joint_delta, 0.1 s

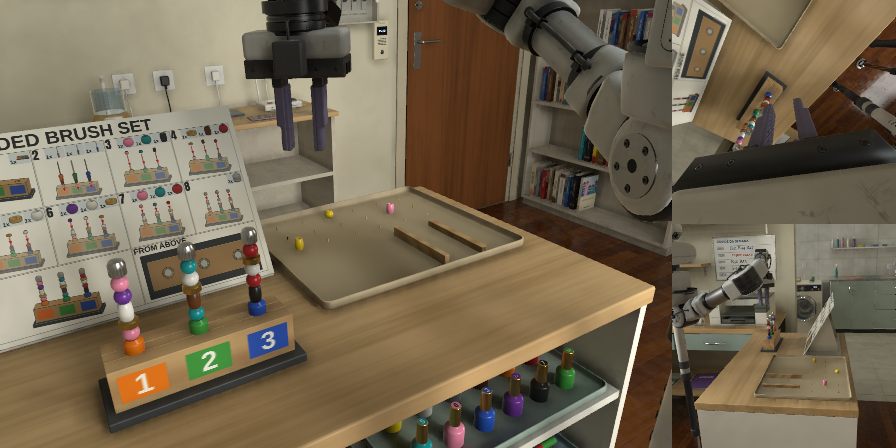R joints 22 112 -68 114 119 -101 139, 533 256 277, 1 -2 -100, -64 -77 1, 27. Torso joints 655. Base. Camera -18 516 426, 81 -44 -39, -49 -87 -3

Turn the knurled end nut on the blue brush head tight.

done
